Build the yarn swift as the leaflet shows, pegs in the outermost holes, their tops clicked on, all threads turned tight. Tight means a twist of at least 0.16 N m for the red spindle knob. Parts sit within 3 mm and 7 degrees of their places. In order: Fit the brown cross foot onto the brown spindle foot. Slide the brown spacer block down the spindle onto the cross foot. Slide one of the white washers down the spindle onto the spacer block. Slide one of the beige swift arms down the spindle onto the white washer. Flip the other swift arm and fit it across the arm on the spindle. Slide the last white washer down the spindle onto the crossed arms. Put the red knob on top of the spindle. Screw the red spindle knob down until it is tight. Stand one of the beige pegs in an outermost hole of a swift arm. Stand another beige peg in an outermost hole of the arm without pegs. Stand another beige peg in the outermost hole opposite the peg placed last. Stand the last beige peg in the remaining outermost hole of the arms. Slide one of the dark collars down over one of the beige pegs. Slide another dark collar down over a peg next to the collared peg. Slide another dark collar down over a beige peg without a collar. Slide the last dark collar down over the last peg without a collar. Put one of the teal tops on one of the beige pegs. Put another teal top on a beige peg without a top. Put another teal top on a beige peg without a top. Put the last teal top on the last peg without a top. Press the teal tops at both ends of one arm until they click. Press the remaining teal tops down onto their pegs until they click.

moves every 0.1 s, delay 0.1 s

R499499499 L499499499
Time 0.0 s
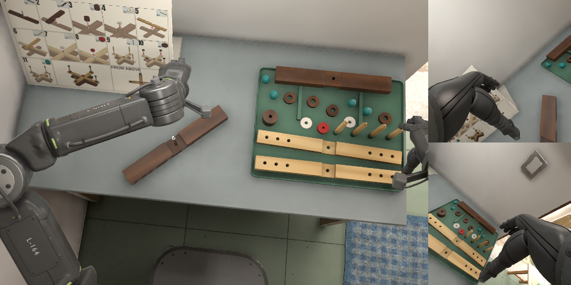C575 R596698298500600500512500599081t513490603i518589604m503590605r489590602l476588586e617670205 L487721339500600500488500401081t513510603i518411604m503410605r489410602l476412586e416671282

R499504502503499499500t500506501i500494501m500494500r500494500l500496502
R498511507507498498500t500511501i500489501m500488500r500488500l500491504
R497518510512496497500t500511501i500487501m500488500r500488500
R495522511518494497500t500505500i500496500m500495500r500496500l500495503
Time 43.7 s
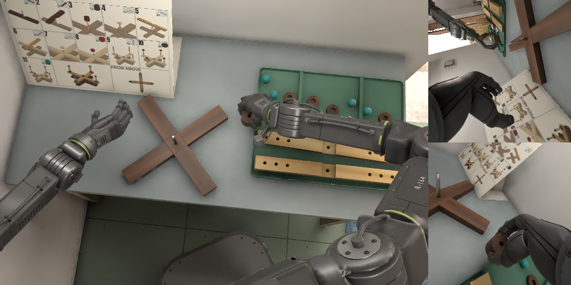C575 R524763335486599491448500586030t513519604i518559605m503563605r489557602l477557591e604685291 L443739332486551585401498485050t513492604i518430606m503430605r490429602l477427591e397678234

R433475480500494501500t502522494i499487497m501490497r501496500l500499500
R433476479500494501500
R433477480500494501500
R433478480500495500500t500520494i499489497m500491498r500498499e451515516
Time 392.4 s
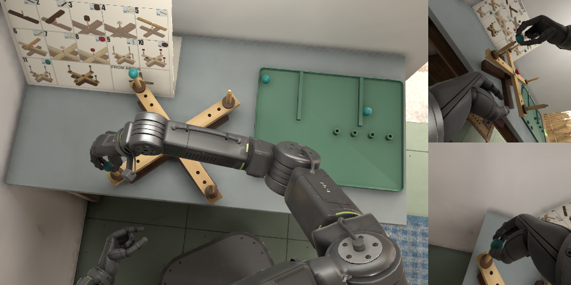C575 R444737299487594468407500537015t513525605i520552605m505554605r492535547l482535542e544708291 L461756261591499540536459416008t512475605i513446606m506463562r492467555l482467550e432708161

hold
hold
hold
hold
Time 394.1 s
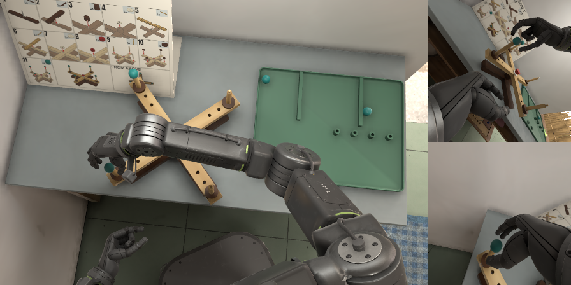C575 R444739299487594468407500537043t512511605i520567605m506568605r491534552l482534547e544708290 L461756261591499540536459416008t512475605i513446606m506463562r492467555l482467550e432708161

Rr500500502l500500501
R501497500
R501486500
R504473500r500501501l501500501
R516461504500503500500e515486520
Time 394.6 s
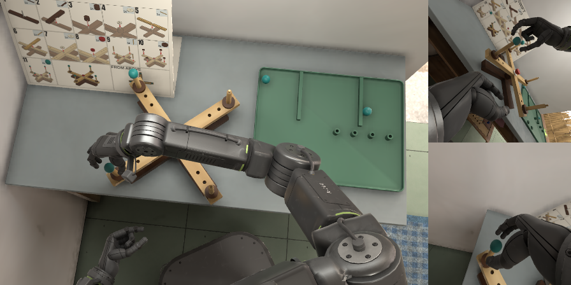C575 R444738299487594468407500537044t512511605i520567605m505568605r491533555l481533549e544708290 L461756261591499540536459416008t512475605i513446606m506463562r492467555l482467550e432708161

R532459509500507500500e531485522
R550471516498512501500l500499500
R563487522496515502500
R570503527494517503500
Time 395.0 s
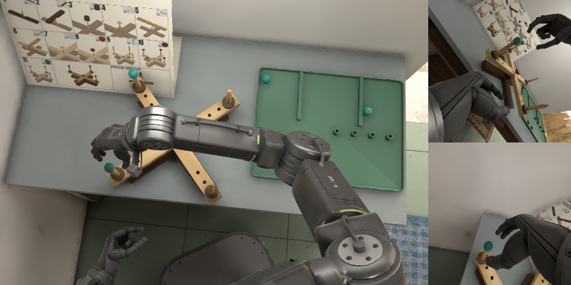C575 R450727301485594469410500543044t512511605i520567605m505568605r491534556l482533550e551704296 L460756261591499540536459416008t512475605i513446606m506463562r492467555l482467550e432708161

R572512530493518504500
R572517532492519505500
R572519534491519506500
R571519535491519507500e564493474
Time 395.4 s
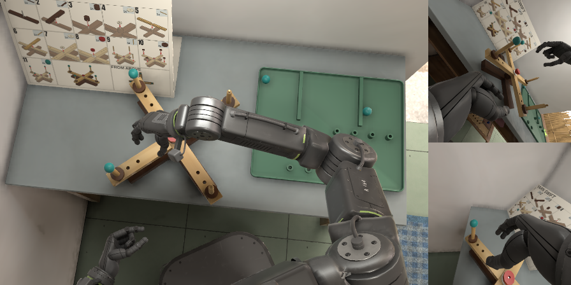C575 R471729310475591466419499559044t512511605i520567605m505568605r491534556l482533550e572705293 L461756261591499540536459416008t512475605i513446606m506463562r492467555l482467550e432708161

R571519535491518508500
R571519534492518508500
R571519533494519508500
R572519531495519507500
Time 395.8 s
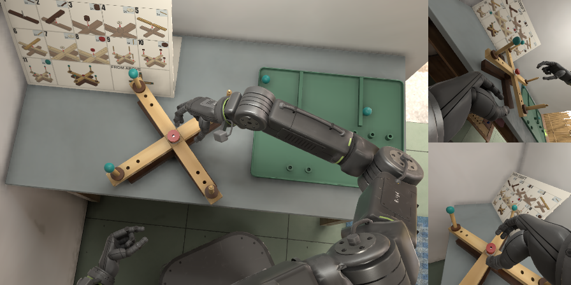C575 R492735321461584464432500574044t512511605i520567605m505568605r491534556l482533550e592702285 L461756261591499540536459416008t512475605i513446606m506463562r492467555l482467550e432708161

R572519528496519506500
R573519525498519504500
R573518522499519502500
R574518518500519500500
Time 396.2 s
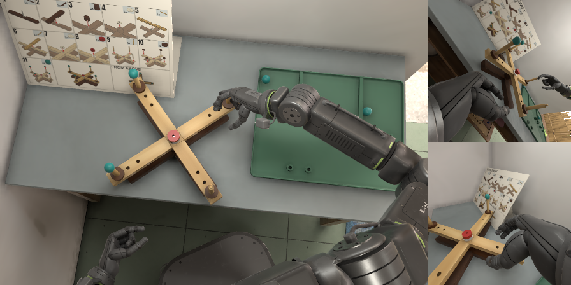C575 R514740331448579469449500586044t512511605i520567605m505568605r491534556l482533550e606695278 L461756261591499540536459416008t512475605i513446606m506463562r492467555l482467550e432708161

R574518515501519497500
R575518512502518495500
R575517509502518493500
R575517506502518492500
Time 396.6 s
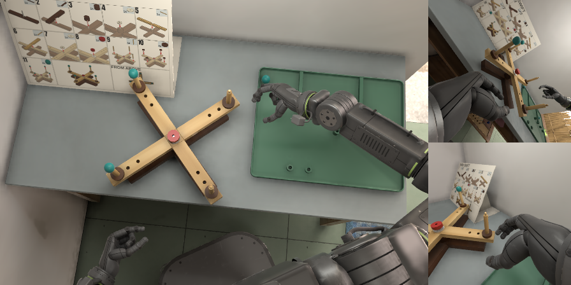C575 R537746337443580480467500594044t512511605i520567605m505568605r491534556l482533550e617686272 L461756261591499540536459416008t512475605i513446606m506463562r492467555l482467550e432708161

R574517504502518490500
R574517502502518489500
R574517502501518488500
R575517502501518488500
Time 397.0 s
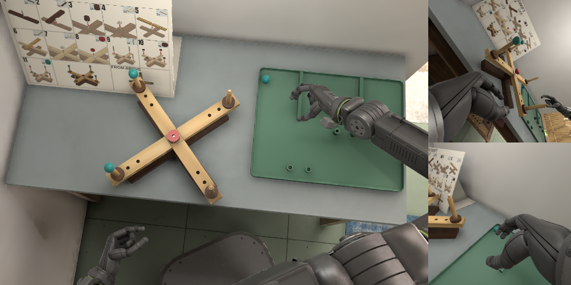C575 R560752339448585493486500599044t512511605i520567605m505568605r491534556l482533550e623677267 L461756261591499540536459416008t512475605i513446606m506463562r492467555l482467550e432708161

R576518503500518488500
R576518504500518489500
R575519505499519490500
R574520508499519491500
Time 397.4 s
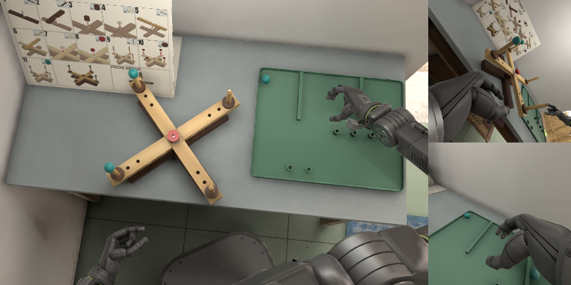C575 R583757341458591502504500600044t512511605i520567605m505568605r491534556l482533550e626676260 L461756261591499540536459416008t512475605i513446606m506463562r492467555l482467550e432708161

R570521509499518493500
R557523509499515495500
R541523507499511497500
R524518504
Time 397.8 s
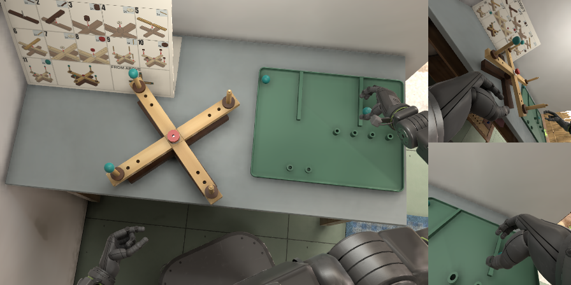C575 R605763344466594508523500597044t512511605i520567605m505568605r491534556l482533550e625678259 L461756261591499540536459416008t512475605i513446606m506463562r492467555l482467550e432708161

hold
hold
hold
hold
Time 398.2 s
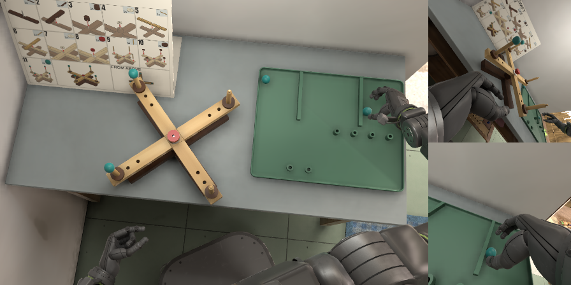C575 R611768345467594509528500596044t512511605i520567605m505568605r491534556l482533550e624679261 L461756261591499540536459416008t512475605i513446606m506463562r492467555l482467550e432708161

hold
hold
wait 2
R498499499
hold
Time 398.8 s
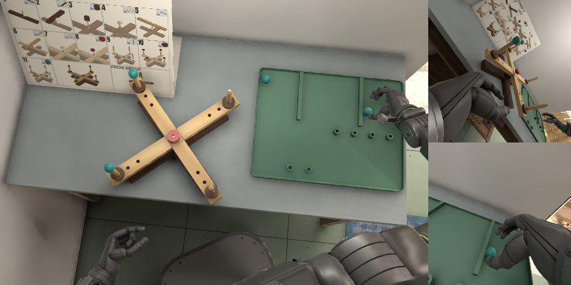C575 R612768345468594509528500596044t512511605i520567605m505568605r491534556l482533550e624679261 L461756261591499540536459416008t512475605i513446606m506463562r492467555l482467550e432708161

hold
hold
hold
R499505500t500505500i499495500m500495500
R499512500
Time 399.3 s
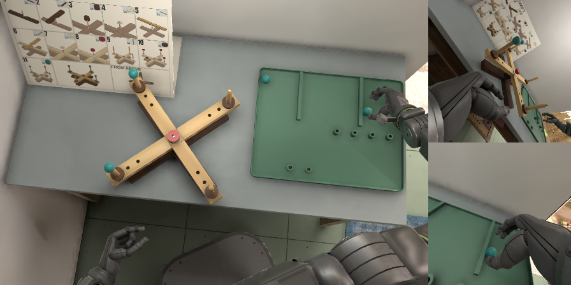C575 R611768345468594509528500596044t512511605i520567605m505568605r491534556l482533550e624680261 L461756261591499540536459416008t512475605i513446606m506463562r492467555l482467550e432708161

R499520500501500501500t500505500i500495500m500495500
R499523499i500499500m500499500
R499522499t501507499i500497500m500496499r500500498
R501518500t500502500i500499500m500499500r500500499e492500521
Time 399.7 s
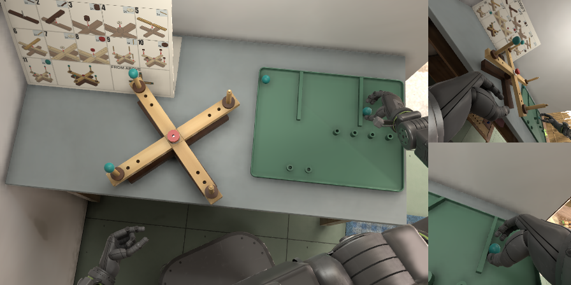C575 R611774345467594510528500596033t512516605i520562605m505563605r491534556l482533550e622681264 L461756261591499540537459416008t512475605i513446606m506463562r492467555l482467550e432708161

Rt501506499i500496500m500496499r500500499e495498516
R502505500t500498500i500501500m501500500r500500501
Ri500501500m500501500
hold
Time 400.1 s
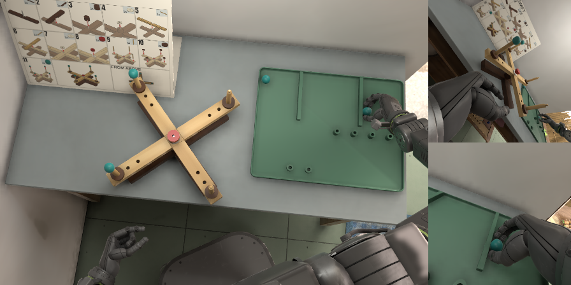C575 R611778345467594510528499596028t513520604i520560605m505560605r491534555l482532550e620681269 L461756261591499540536459416008t512475605i513446606m506463562r492467555l482467550e432708161

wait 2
Rt500503500i500498500m500498500
Rt500505500i500495500m500496500
hold
Rt500504500i500495500m500496500
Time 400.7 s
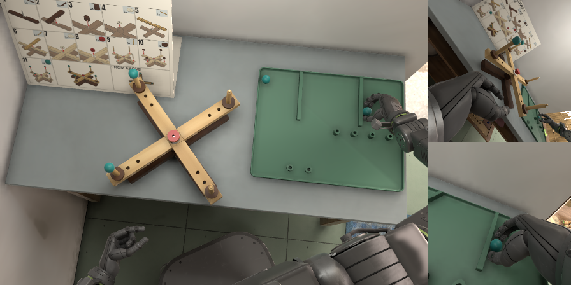C575 R611778345467594510528499596026t513520604i520559605m505560605r491534556l482532550e620681270 L461756261591499540536459416008t512475605i513446606m506463562r492467555l482467550e432708161

Rt500504500i500495500m500496500
Ri500495500m500496500
Rt500499500i500501500m500496501
Ri500501500m500498501
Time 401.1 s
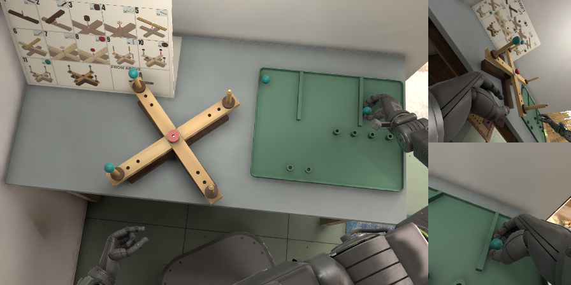C575 R611778345467594510528499596019t513523605i520554606m505555605r491534556l482532550e620681270 L461756261591499540536459416008t512475605i513446606m506463562r492467555l482467550e432708161

Rt500507498i499496499m500499499r500500499
Rt501514497i499492498m500497498r500500497l501501498
R499498499t501517495i499491497m500495497
R498489499t502515496m500494498l501500498
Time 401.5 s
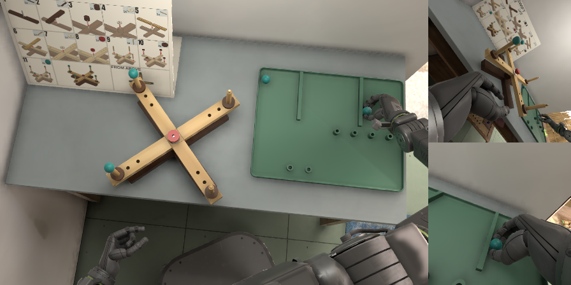C575 R611778345467594510528499596017t512524604i520554605m505554605r491534554l482533549e620681270 L461756261591499540536459416008t512475605i513446606m506463562r492467555l482467550e432708161

R496478499r500500498l500500498
R485464499500497500500i498491498r500500498
R472454500500494500500t502513496i498492498r500500498l500500498
R456453501500490499500t502514496i498491498r500500498l500501498
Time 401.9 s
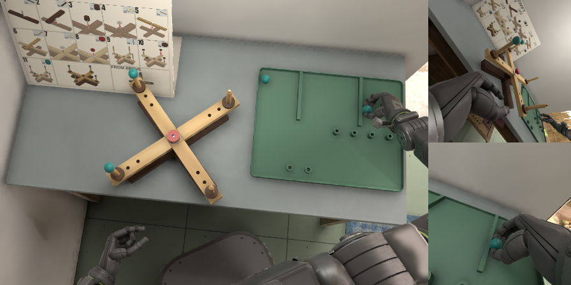C575 R610773345466594510528500596016t512525604i520554605m505554605r492534552l482533546e622681264 L461756261591499540536459416008t512475605i513446606m506463562r492467555l482467550e432708161

R443457502501486500500i499491497r500500498
R433465502501484500500r500500498l500501498
R428469502501483501500r500501498
R425472501500483501500
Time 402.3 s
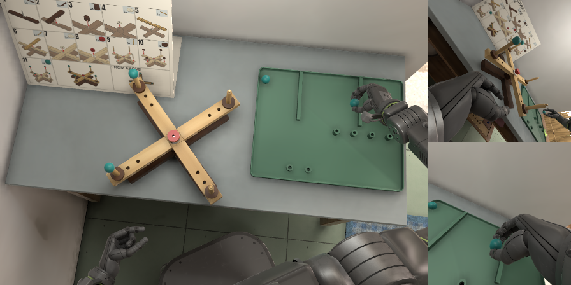C575 R595760345466594506516500599016t512525604i520553606m505553605r492534549l482534544e624680259 L461756261591499540536459416008t512475605i513446606m506463562r492467555l482467550e432708161

R425473501500482501500
R425474501500482500500
R425473501500482501500t503515496r500501499l500501499
R425473501500482501500
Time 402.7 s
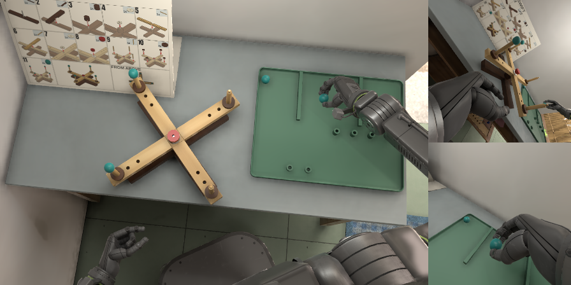C575 R572752346466594500498500600016t512525604i520553605m505553605r492535548l482534543e622682263 L461756261591499540536459416008t512475605i513446606m506463562r492467555l482467550e432708161

R425473501500482501500
R425473501500482501500
R424474501500482501500
R424474501500482501500
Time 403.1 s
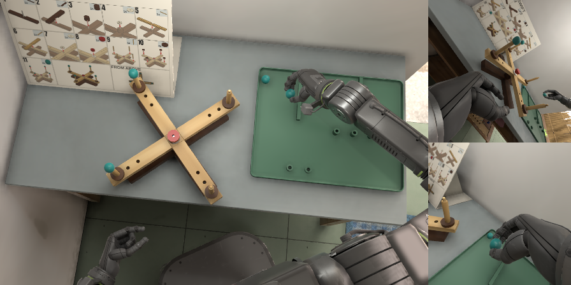C575 R550744346466594493480500598016t513525605i521554606m505553605r492536547l481535543e617687270 L461756261591499540536459416008t512475605i513446606m506463562r492467555l482467550e432708161

R425474501500482501500
R429477501500483500500
R436481500501485500500
R452491500501489500500
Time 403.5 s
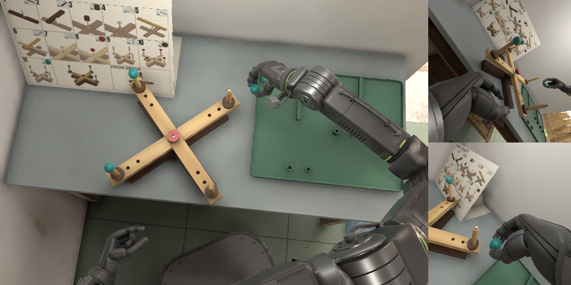C575 R527737347468594487462500593016t513525605i521554606m505553605r492536547l481535542e606694280 L461756261591499540536459416008t512475605i513446606m506463562r492467555l482467550e432708161

R468499499501492501500
R483503499500496501500
hold
hold
